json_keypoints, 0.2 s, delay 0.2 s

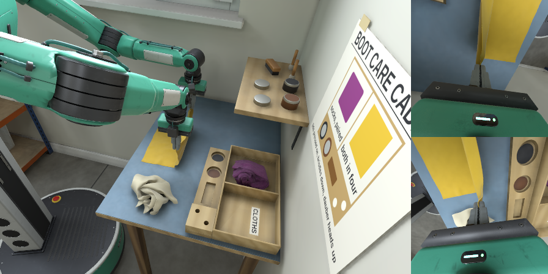R 600 -63 121, 1 -1 -100, 95 -32 1, 2. L 677 181 127, -1 1 -100, -95 32 1, 2. Base. Camera 576 -695 731, 15 73 -66, 99 -14 7
{"right": {"points": [598.9, -61.5, 240.8, 589.5, -59.1, 120.7, 610.2, -66.2, 120.9]}, "left": {"points": [678.0, 180.1, 247.2, 666.6, 184.8, 127.3, 687.7, 177.5, 127.1]}, "base": [0.0, 0.0, 0.000]}

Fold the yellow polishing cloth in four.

{"right": {"points": [594.8, -62.1, 241.8, 585.5, -59.7, 121.7, 606.1, -66.8, 121.9]}, "left": {"points": [675.2, 182.2, 248.6, 664.9, 186.4, 128.7, 683.8, 179.9, 128.5]}, "base": [-0.2, -0.1, 0.000]}
